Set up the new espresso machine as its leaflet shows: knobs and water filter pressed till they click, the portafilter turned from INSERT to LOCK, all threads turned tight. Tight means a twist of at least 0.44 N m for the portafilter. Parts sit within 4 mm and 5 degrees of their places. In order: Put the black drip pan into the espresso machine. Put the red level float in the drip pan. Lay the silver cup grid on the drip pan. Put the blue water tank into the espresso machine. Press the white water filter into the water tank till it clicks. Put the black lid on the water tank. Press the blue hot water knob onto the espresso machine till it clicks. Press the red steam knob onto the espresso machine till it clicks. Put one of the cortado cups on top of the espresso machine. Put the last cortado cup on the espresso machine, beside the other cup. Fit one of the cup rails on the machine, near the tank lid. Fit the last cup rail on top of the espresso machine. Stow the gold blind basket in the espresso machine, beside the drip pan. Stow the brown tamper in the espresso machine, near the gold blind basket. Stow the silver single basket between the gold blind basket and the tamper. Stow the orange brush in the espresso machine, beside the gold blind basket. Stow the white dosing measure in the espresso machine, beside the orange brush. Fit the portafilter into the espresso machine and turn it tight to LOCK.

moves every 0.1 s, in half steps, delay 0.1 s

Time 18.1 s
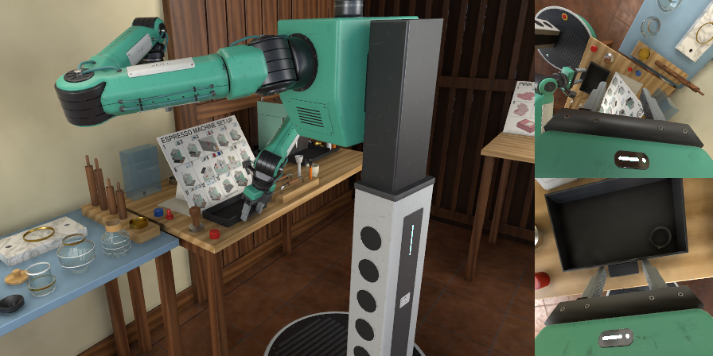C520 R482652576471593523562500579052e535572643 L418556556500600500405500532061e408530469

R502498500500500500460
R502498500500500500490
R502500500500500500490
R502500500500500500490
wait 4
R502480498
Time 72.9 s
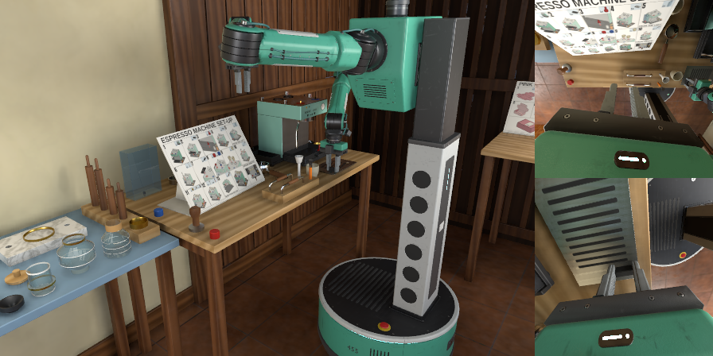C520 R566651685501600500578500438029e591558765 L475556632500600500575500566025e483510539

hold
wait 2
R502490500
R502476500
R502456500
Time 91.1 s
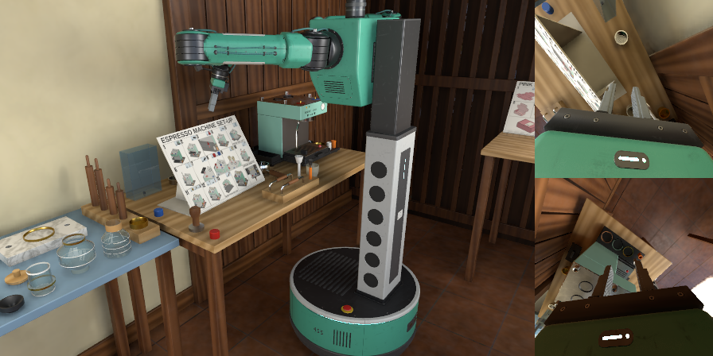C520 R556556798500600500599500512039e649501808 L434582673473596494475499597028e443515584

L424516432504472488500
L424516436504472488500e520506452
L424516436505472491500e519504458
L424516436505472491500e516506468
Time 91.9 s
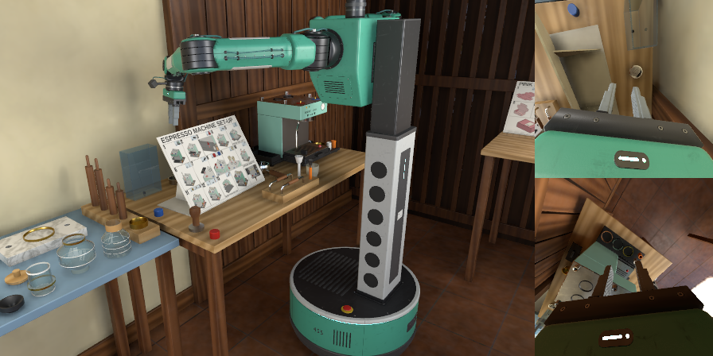C520 R556556798500600500599500512039e649501808 L401590645492599493438500579028e450518568

L423514438507472493500
L423516440507472493500
L430522445509476493500
L442526452507480495500
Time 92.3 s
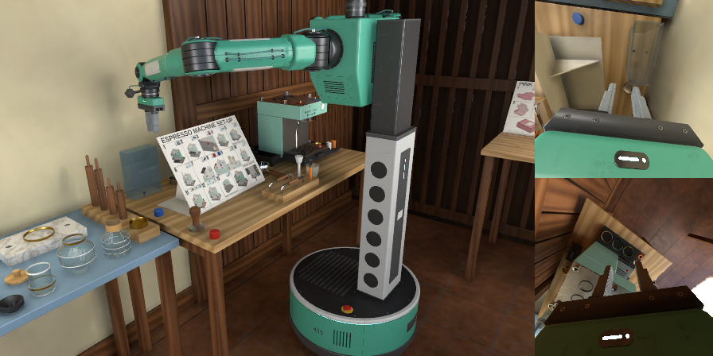C520 R556556798500600500599500512039e649501808 L387593634498600497426500567028e450520567

L464534469504486499500
L483534488502492500500
L497522496
hold
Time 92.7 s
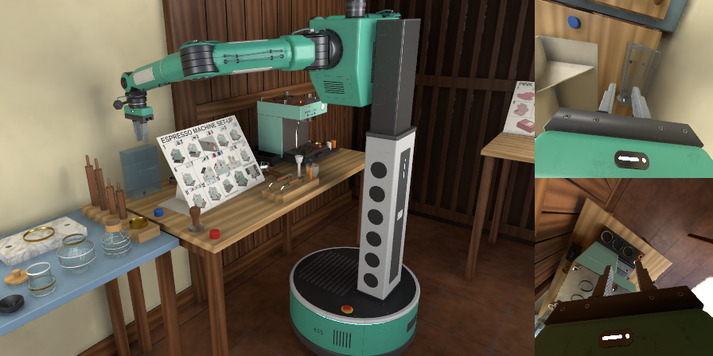C520 R556556798500600500599500512039e649501808 L380600628501600500420500560028e449522569

hold
hold
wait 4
L502498502
hold
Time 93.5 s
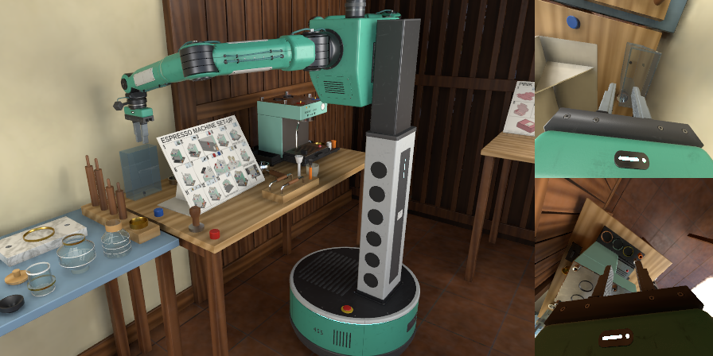C520 R556556798500600500599500512039e649501808 L380601628500600500420500560028e449522569

hold
hold
L501518494
L499538490
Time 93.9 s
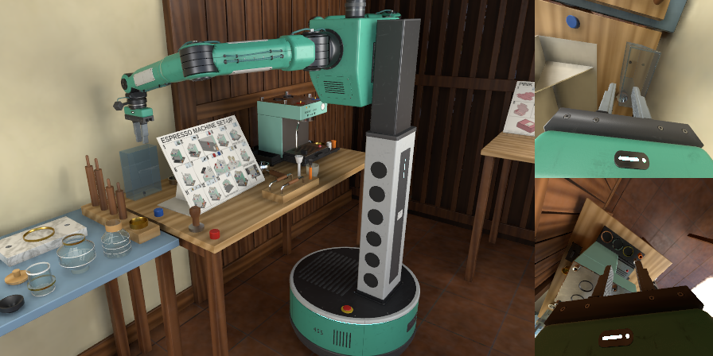C520 R556556798500600500599500512039e649501808 L380601629500600500420500560028e449522570

L499550492
L499548496
L500540498e494506513
L502532498
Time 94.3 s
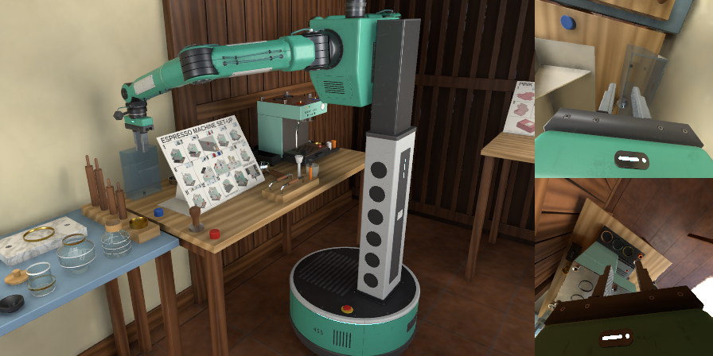C520 R556556798500600500599500512039e649501808 L379610627500600500420500560028e448525571

L502522500
L504520499
L502510500
hold
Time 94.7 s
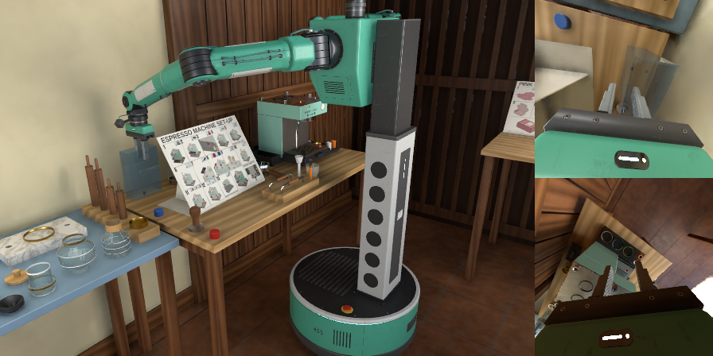C520 R556556798500600500599500512039e649501808 L379616627500600500420500560028e447526573

L502498500
hold
L502498498500502500471
hold
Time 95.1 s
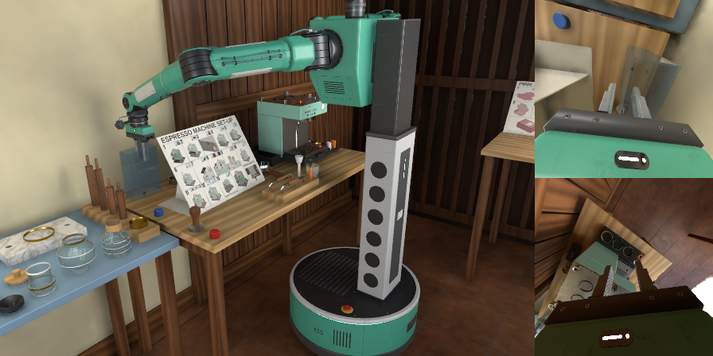C520 R556556798500600500599500512039e649501808 L379617627500600500420500560018e447526573

hold
hold
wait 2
L502474500
L504448501
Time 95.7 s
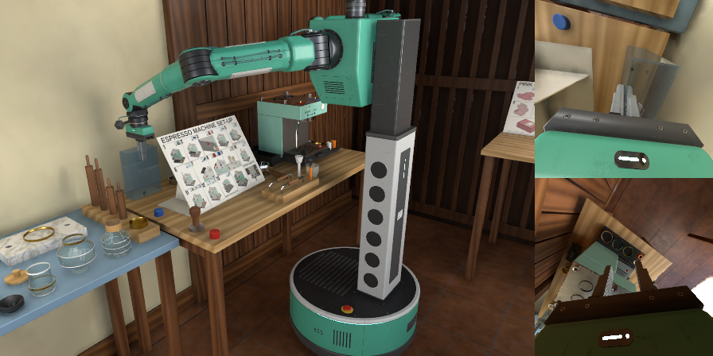C520 R556556798500600500599500512039e649501808 L379617627500600500421500561003e447526573

L513422510502504502500
L526408519502508502500
L534400531500512500500
L540400535500516500500
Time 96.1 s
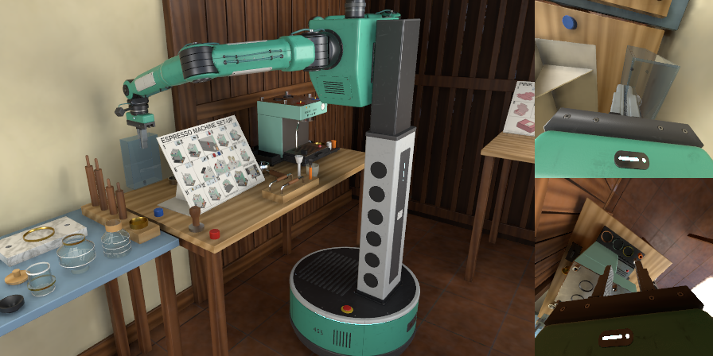C520 R556555798500600500599500512039e649501808 L382601630500600500423500564003e450522568

L541400540500518500500
L543400540500518500500e502474498
L545402540500518500500e500474502
L547402542502520500500e497476506
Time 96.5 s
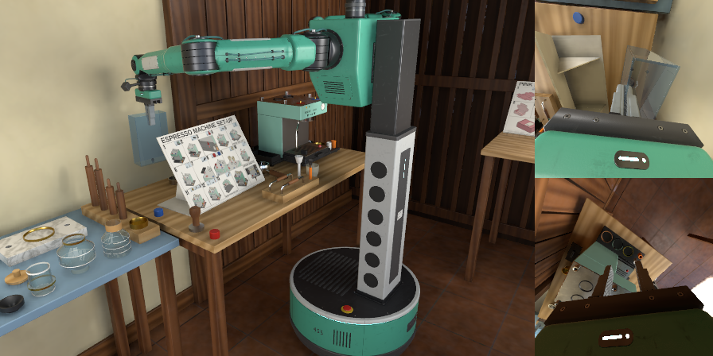C520 R556556798500600500599500512039e649501808 L389583637500600500430500572003e451518567

L553408543502522500500e497476508
L557412544500526500500
L563418546500528500500
L570422549500530500500
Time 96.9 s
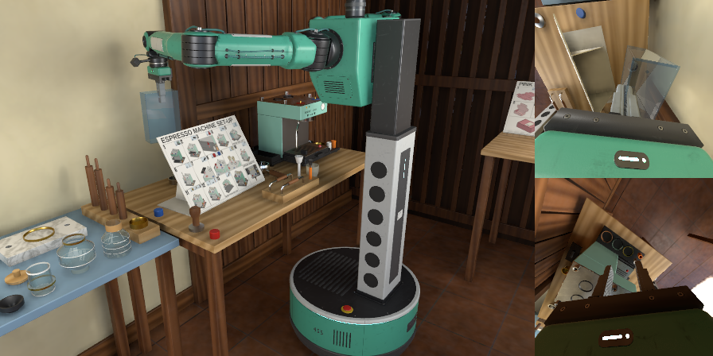C520 R556556798501600500599500512039e649501808 L399564646500600500443500582003e451513567

L576430550500534500500
L580438551500536500500
L584446553502538500500
L590454554502540500500e488476531
